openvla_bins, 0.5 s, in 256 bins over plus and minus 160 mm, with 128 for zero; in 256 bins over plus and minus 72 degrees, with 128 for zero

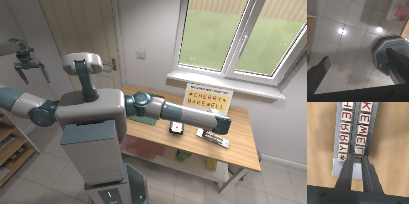R 431 276 1318, -4 73 68, -47 59 -66, 18. L -808 -143 1080, -4 74 67, 98 -9 16, 128. Base. Camera 1112, 4 -74 -67

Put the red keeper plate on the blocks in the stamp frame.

128 121 122 128 128 128 65 128 128 128 128 128 128 255 128 128 128
